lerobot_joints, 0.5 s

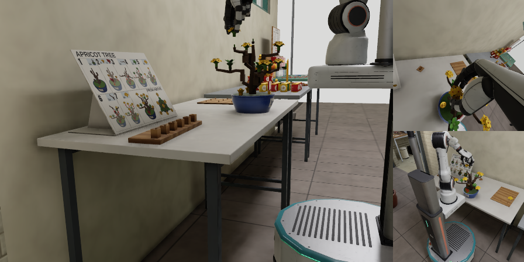R joints -30 -10 122 -63 79 79, 488 97 1093, 4 3 -100, 58 -82 0, 43, tips 20 33 176, 34 96 178, 8 98 178, -15 61 80, -31 59 73. Torso joints 526. Base. Camera 70 1471 945, 39 -90 -19, -92 -39 -2
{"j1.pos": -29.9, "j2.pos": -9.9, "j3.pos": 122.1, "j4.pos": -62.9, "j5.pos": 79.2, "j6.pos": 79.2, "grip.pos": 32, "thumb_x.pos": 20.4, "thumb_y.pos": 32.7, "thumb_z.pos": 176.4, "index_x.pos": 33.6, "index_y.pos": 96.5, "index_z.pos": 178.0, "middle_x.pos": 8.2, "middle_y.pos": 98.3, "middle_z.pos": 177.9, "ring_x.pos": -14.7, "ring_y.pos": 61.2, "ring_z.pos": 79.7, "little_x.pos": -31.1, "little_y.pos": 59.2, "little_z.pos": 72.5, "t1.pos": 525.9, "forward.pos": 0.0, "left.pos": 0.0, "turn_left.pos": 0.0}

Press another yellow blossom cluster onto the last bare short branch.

{"j1.pos": -29.7, "j2.pos": -8.4, "j3.pos": 125.3, "j4.pos": -62.5, "j5.pos": 74.5, "j6.pos": 85.0, "grip.pos": 21, "thumb_x.pos": 22.3, "thumb_y.pos": 60.6, "thumb_z.pos": 169.4, "index_x.pos": 32.3, "index_y.pos": 84.0, "index_z.pos": 175.0, "middle_x.pos": 8.4, "middle_y.pos": 85.6, "middle_z.pos": 173.7, "ring_x.pos": -14.6, "ring_y.pos": 60.9, "ring_z.pos": 79.5, "little_x.pos": -30.0, "little_y.pos": 58.3, "little_z.pos": 73.1, "t1.pos": 525.9, "forward.pos": 0.0, "left.pos": 0.0, "turn_left.pos": 0.0}
